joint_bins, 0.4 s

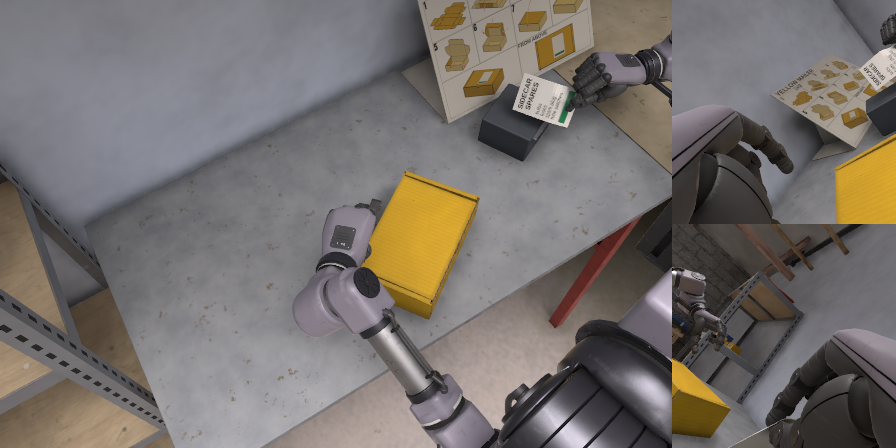R joints -2 54 75 146 -78 -100, 418 -385 146, 33 71 -62, 26 56 78, 0, tips 13 44 123, 21 52 124, 5 45 63, -12 43 56, -28 40 51. L joints -1 -1 120 54 -71 -50, 474 85 153, 33 -47 -82, -48 67 -57, 39, tips 15 -9 124, 24 -83 126, 5 -44 74, -11 -40 66, -27 -38 59. Torso joints 519. Base. Camera 79 390 1028, 43 -26 -86, -63 -77 -8

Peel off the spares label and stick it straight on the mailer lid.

109 126 183 130 176 163 0 129 128 128 128 128 128 128 128 128 128 128 128 128 129 128 128 128 128 128 128 128 46 128 120 128 127 139 128 128 128 128 128 128 128 128 128 128 128 128 128 128
